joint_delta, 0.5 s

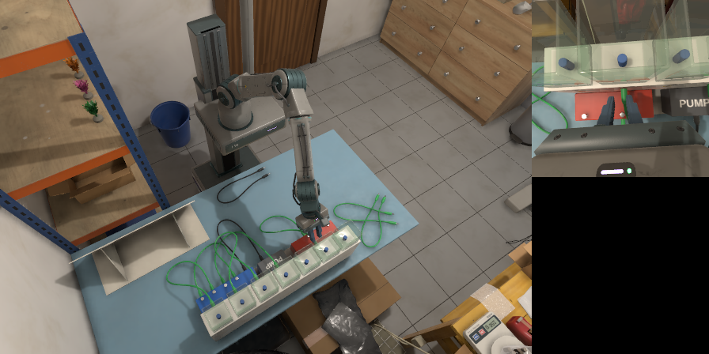R joints -16 47 -30 87 46 32 -38, 731 -30 132, 42 2 -91, 3 -100 -1, 20. Torso joints 509. Base. Camera 1020 -444 1266, -45 29 -84, 52 85 2

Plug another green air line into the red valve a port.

R433447549557488484409500 T499 B500500500
